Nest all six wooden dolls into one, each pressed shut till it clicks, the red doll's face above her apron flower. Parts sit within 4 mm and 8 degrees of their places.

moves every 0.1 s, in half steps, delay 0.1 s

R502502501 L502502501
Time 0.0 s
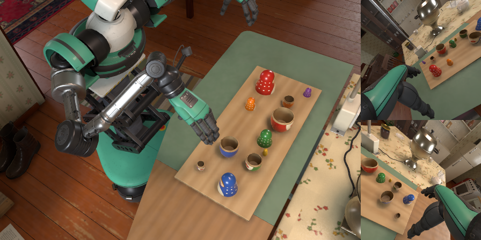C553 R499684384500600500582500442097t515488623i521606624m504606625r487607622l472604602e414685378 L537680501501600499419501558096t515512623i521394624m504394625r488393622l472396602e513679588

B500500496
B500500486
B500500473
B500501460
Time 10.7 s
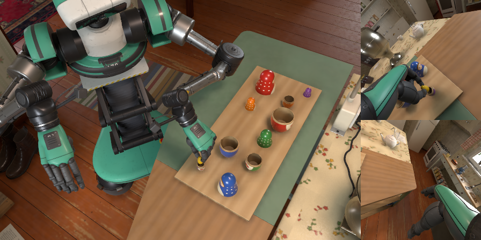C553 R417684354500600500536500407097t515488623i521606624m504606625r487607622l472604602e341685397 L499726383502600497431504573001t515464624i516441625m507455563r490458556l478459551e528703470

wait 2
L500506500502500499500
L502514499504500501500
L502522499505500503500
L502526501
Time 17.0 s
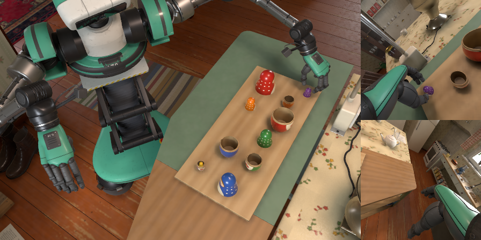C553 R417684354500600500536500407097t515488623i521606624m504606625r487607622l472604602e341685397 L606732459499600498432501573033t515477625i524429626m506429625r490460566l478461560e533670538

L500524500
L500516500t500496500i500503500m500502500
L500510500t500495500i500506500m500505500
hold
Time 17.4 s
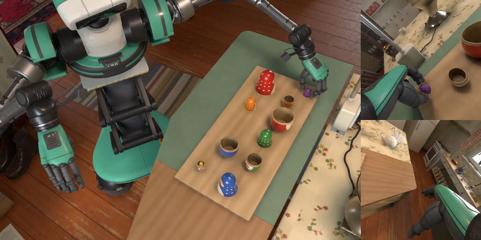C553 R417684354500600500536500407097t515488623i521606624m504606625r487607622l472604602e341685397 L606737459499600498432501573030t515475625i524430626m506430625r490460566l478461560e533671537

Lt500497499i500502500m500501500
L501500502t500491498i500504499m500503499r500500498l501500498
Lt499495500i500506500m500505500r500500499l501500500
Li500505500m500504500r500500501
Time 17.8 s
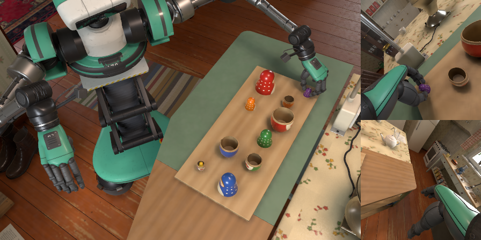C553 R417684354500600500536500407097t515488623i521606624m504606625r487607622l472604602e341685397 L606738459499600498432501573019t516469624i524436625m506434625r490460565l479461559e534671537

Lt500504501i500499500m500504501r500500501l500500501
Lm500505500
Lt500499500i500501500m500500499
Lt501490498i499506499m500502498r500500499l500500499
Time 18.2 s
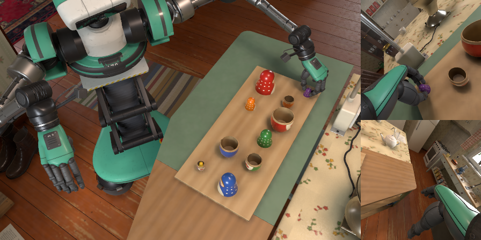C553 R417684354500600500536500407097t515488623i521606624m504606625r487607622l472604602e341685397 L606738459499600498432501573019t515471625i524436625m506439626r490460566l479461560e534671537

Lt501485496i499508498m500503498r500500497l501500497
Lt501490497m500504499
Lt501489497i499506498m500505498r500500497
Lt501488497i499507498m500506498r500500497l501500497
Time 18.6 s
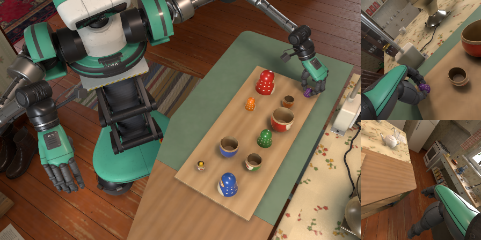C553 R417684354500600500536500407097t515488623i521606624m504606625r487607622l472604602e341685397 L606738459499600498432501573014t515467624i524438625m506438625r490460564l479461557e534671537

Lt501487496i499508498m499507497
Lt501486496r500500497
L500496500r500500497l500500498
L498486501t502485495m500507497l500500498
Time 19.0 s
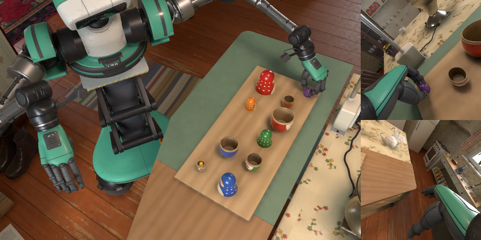C553 R417684354500600500536500407097t515488623i521606624m504606625r487607622l472604602e341685397 L606738459499600498432501573013t515467624i524439626m506439625r490460560l480461555e534671537

L498472499i498508497r500499497l500500498
L489458493l500499498
L479450485t502485495i498509497
L463446474t502484495m500508497r499499499
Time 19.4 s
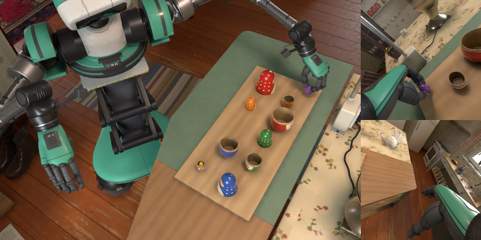C553 R417684354500600500536500407097t515488623i521606624m504606625r487607622l472604602e341685397 L605731458499600498432501573013t515467624i523439625m506439625r491460557l479460552e533670538

L449446461l500499499
L433452451t502483494i499510497m500508496r499499499e497498505
L423460444499500498500t502482494m500509496r500498499
L419466439l500499500
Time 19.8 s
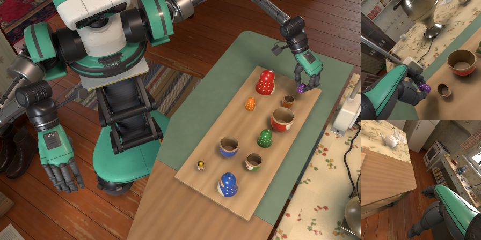C553 R417684354500600500536500407097t515488623i521606624m504606625r487607622l472604602e341685397 L593720450500600498431501573013t515467624i524439625m506439625r490459556l478459551e532668540

L417474439
L415480440
L415484440
L414486438
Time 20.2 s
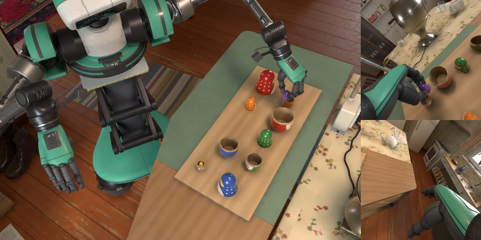C553 R417684354500600500536500407097t515488623i521606624m504606625r487607622l472604602e341685397 L575715437501600498431502573013t515467624i524439625m507439625r490457556l478458551e533669538

L414488438
L414492438500500500500
L414496438
L414498438
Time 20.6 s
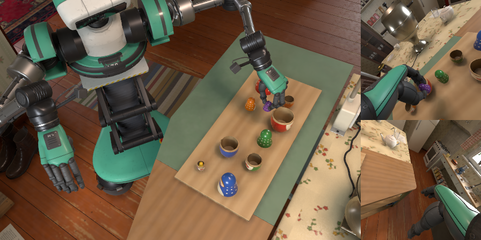C553 R417684354500600500536500407097t515488623i521606624m504606625r487607622l472604602e341685397 L556713424501600498431502573013t515467624i524439625m507439625r490457556l478458551e537676529

L414500438
L414502438t503482494
L413504439499500498500e501548408
L414506438e494540406
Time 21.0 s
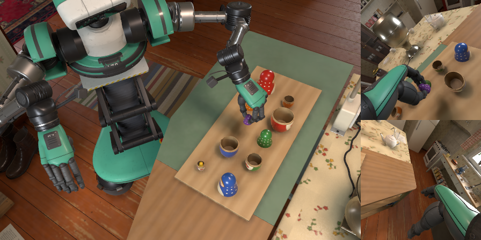C553 R417684354500600500536500407097t515488623i521606624m504606625r487607622l472604602e341685397 L538713410501600498431502573013t515467624i524439625m507439625r490457556l478458551e541688512

L414508438
L414514438
L414516438
L415520440
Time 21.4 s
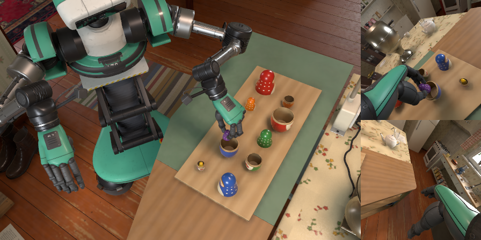C553 R417684354500600500536500407097t515488623i521606624m504606625r487607622l472604602e341685397 L520716397501600498431503572013t515467624i524439625m507439625r490457556l478458551e538697491

L418524443
L429530452499502498500i497511496e469516438
L445534462e474512456
L463534476
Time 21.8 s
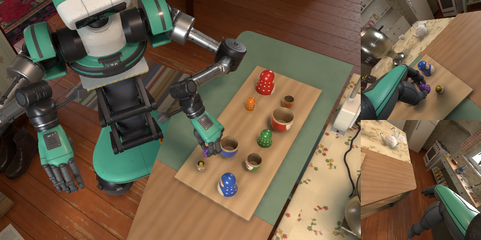C553 R417684354500600500536500407097t515488623i521606624m504606625r487607622l472604602e341685397 L504721386502600498432503573013t515467624i524439625m507439625r490457556l478458551e530702474

L479534485498500501500
L489528493
L495520497
L500510500
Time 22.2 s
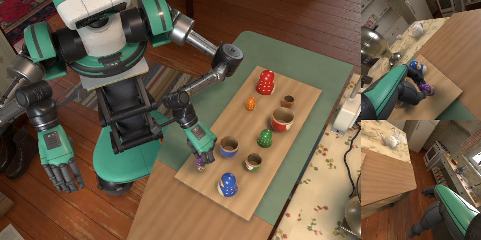C553 R417684354500600500536500407097t515488623i521606624m504606625r487607622l472604602e341685397 L500728383502600497432503573013t515467624i523439625m507439625r490457556l478458551e527705471

L501506502
L501502502
hold
hold
L500500500501500498500
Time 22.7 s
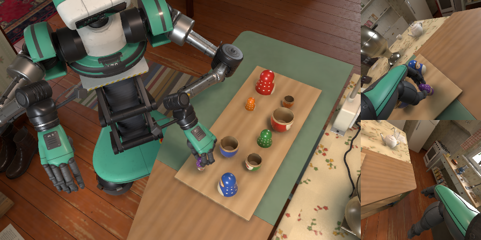C553 R417684354500600500536500407097t515488623i521606624m504606625r487607622l472604602e341685397 L500729383502600497432503573013t515467624i523439625m507439625r490457556l478458551e527705471

L498502501503500495500
L498504501502500493500
L499504502502500493500
L499504502503500495500
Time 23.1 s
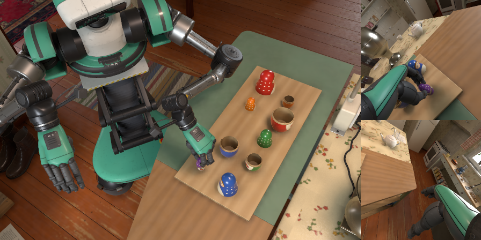C553 R417684354500600500536500407097t515488623i521606624m504606625r487607622l472604602e341685397 L499730383505600498432505573013t515467624i523439625m507439625r490457556l478458551e527705470

L498508501
L500510500
L500512500
L500512500
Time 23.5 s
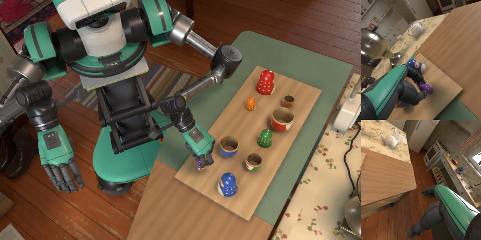C553 R417684354500600500536500407097t515488623i521606624m504606625r487607622l472604602e341685397 L499732383507600500432505573013t515467624i523439625m507439625r490457556l478458551e526706470

L501514502
L501518502
L500520500
L502500499500500500500
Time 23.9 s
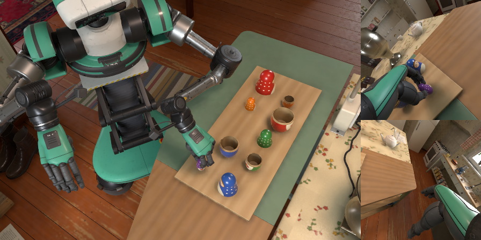C553 R417684355500600500536500407097t515488623i521606624m504606625r487607622l472604602e341685397 L500733383507600499432506573013t515467624i523439625m506439624r490457556l478458551e526706470

L500500500
hold
hold
hold
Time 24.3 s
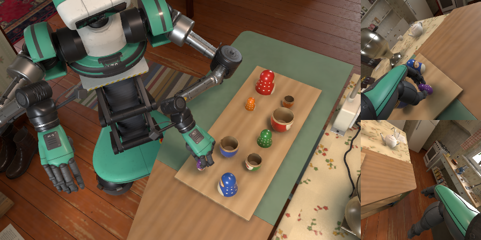C553 R417684354500600500536500407097t515488623i521606624m504606625r487607622l472604602e341685397 L500732383508600498432506573013t515467624i523439625m506439624r490457556l478458551e526706470

hold
L501490502502500499500
L501476502
L506458505
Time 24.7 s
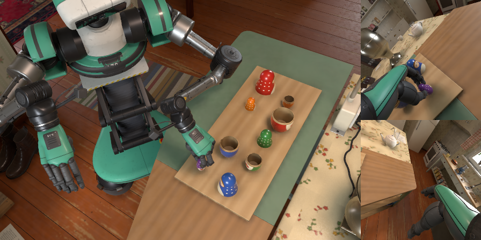C553 R417684354500600500536500407097t515488623i521606624m504606625r487607622l472604602e341685397 L500732383508600499432506573013t515467624i523439625m506439625r490457556l478458551e526706470

L514446512
L530438524i499510497m499509496
L546438536
L562444546
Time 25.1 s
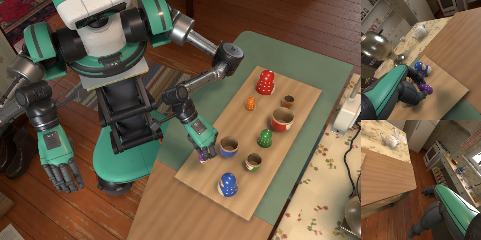C553 R417684354500600500536500407097t515488623i521606624m504606625r487607622l472604602e341685397 L503721386508600499432506573013t515467624i524439625m506439625r490457556l478458551e528703471

L571452554e537470566
L577462560e536470579
L579468562e532472586
L581476561500500500500e528472592
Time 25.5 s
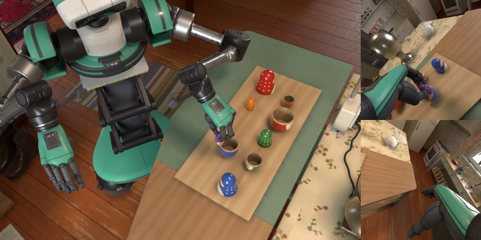C553 R417684354500600500536500407097t515488623i521606624m504606625r487607622l472604602e341685397 L517711397508600499432506573013t515467624i524440625m506439624r490457556l478458551e536697484

L581480561
L582484563
L582488565
L584494564498500501500
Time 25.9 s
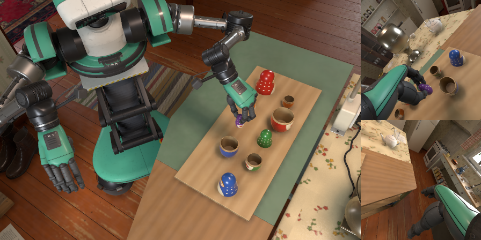C553 R417684354500600500536500407097t515488623i521606624m504606625r487607622l472604602e341685397 L535707410508600499432507573013t515467624i524440625m506439624r490457556l478458551e540690504

L584496564
L584500564
L582504563
L582508563
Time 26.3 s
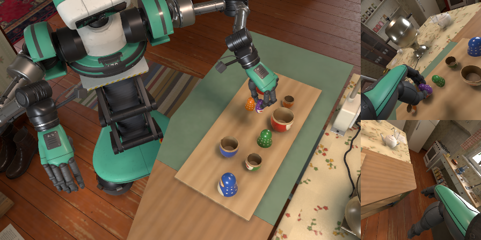C553 R417684355500600500536500407097t515488623i521606624m504606625r487607622l472604602e341685397 L553706423508600498432507573013t515467624i524440625m506439624r490457556l478458551e538678526

L582510563e469454562
L582518563e471466550
L579524562498498499500e474474539
L568528553
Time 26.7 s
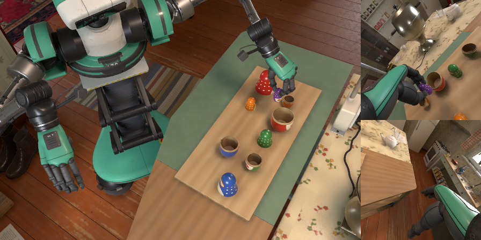C553 R417684354500600500536500407097t515488623i521606624m504606625r487607622l472604602e341685397 L570709436508600498432507573013t515467624i524440625m506439624r490457556l478458551e532668539

L553532543
L538532530
L525530520
L512524511
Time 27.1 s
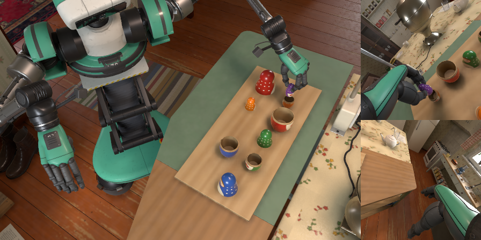C553 R417684354500600500536500407097t515488623i521606624m504606625r487607622l472604602e341685397 L583715446508600497432508573013t515467624i524440625m506439624r490457556l478458551e529665543

L506518505
L501512502
hold
L500500500
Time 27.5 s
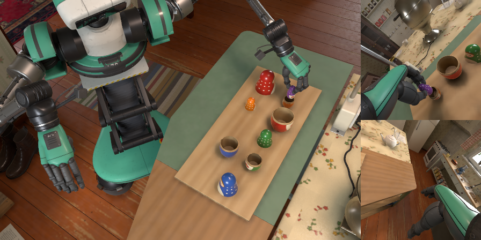C553 R417684354500600500536500407097t515488623i521606624m504606625r487607622l472604602e341685397 L584720447508600497432508573013t515467624i524440625m506439624r490457556l478458551e529664543

L500500500
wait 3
L500506500499500502500
L500512500497500505500
L499524502
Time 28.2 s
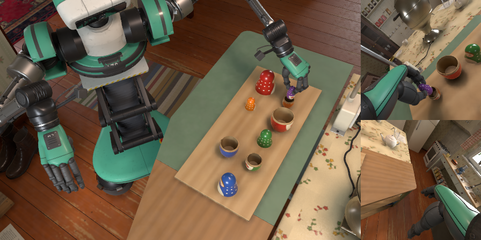C553 R417684354500600500536500407097t515488623i521606624m504606625r487607622l472604602e341685397 L584720447508600497432508572013t515467624i524440625m506439624r490457556l478458551e529665543

L499532502499500502500
L498532501t502482494i497511496
L500530500
L500524500
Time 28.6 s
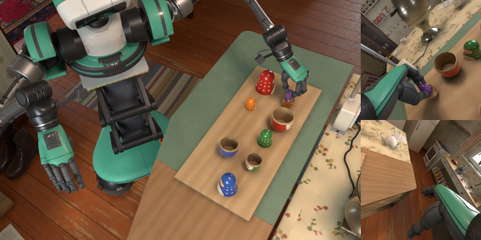C553 R417684354500600500536500407097t515488623i521606624m504606625r487607622l472604602e341685397 L584726447506600495431507572013t515467624i524439625m506439624r490457556l478458551e529665543

L500516500
L500508500
L500504500
hold
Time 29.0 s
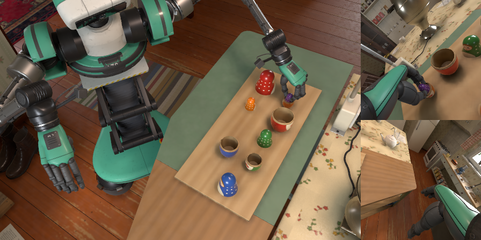C553 R417684354500600500536500407097t515488623i521606624m504606625r487607622l472604602e341685397 L584730447506600496431507572013t515467624i523439625m506439624r490457556l478458551e530666542

hold
hold
L498500501t501491497i499506498m500504498
Lt499500500i500501500m500501500
Lt500501500i500499500m500499500
